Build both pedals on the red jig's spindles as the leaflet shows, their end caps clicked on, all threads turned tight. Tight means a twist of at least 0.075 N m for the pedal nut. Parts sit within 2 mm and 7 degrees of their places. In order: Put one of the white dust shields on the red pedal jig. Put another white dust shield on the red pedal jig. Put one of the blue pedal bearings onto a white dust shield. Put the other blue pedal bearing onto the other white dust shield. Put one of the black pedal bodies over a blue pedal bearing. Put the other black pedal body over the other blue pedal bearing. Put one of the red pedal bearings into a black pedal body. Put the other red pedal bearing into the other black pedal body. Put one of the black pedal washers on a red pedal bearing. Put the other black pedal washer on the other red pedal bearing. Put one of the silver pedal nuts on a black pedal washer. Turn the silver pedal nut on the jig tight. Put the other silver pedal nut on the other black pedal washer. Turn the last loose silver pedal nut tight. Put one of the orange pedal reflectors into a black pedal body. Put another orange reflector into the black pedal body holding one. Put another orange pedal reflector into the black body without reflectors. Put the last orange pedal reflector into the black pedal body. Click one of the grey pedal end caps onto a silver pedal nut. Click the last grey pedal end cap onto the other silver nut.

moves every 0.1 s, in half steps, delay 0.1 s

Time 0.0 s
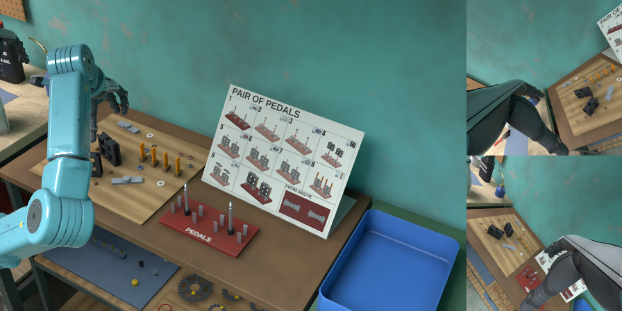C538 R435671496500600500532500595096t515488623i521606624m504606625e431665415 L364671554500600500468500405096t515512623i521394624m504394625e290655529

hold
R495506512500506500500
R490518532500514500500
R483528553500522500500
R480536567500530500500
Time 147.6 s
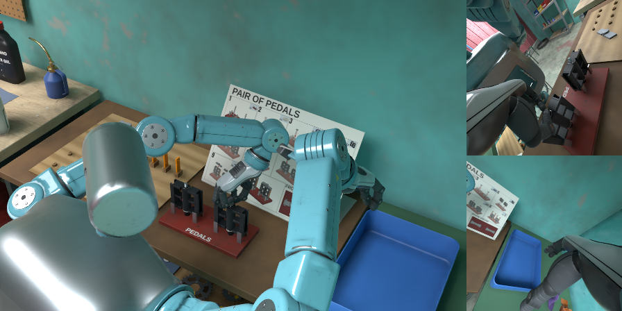C538 R557680436500600500583500556096t515488623i521606624m504606625e523656355 L503741507500600499593500536002t518466606i518442608m506455563e460686501

hold
hold
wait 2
Lt500498499i501504498
Lt500501500i500501500
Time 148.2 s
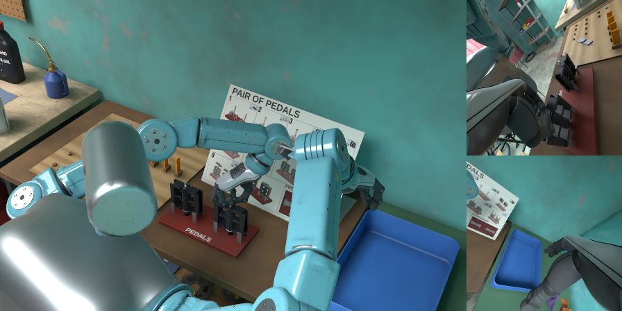C538 R557680436500600500583500556096t515488623i521606624m504606625e523657355 L503741507500600500597500525002t518466606i518442608m506455563e461685500

Li500499500
L500500500502492500500t500502500i500498500
L502502500502454500500t500503501i500497500
L502502500500414500500t500504500i500497500e479520557
L502500502498394500500i499494499m500501504e455520588
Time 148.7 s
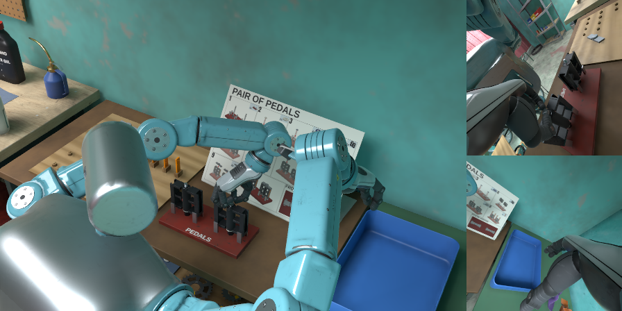C538 R558680436500600500583500556096t515488623i521606624m504606625e523657355 L504742507500600501584499554007t518469606i518439608m506455563e459687505

L502498502498388500500t500502500i499496499m500502507e436514603
L502496500500388500500m500502508e418508602
L500498500500388500500m500500506e408514601
L500500502498388500500m500499504e399522595
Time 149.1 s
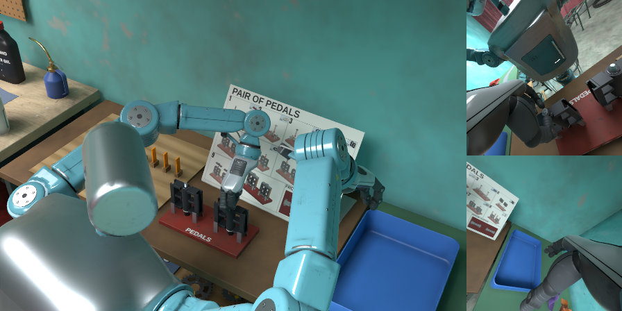C538 R557680436500600500583500556096t515488623i521606624m504606625e523657355 L504742507499600501520499598010t518471606i517435607m506457571e444690526

L500498504498388498500m500499503e395524582
L500496502498388498500
L500496500498388498500
L500496502500390498500e419436510
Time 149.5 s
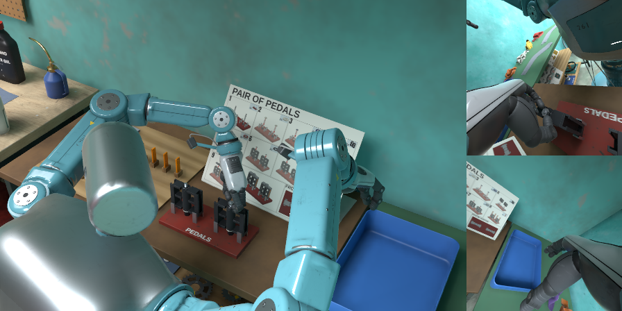C538 R557680436500600500583500556096t515488623i521606624m504606625e523657355 L504742508499600501443499582010t518471606i517435607m506457574e423690538

L498498502500392498500
L498500500500398498500e463384452
L498500498500404498500
L498498498500414498500e519362377
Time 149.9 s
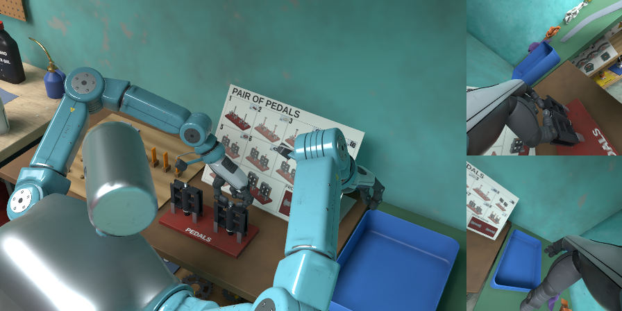C538 R557680436500600500583500556096t515488623i521606624m504606625e523657355 L504742508499600500403499523010t518471606i517435607m506457574e416667529

L496498500500426498500
L496498502500436500500
L498500504500438500500e541444370
L498500502500432500500e536468394
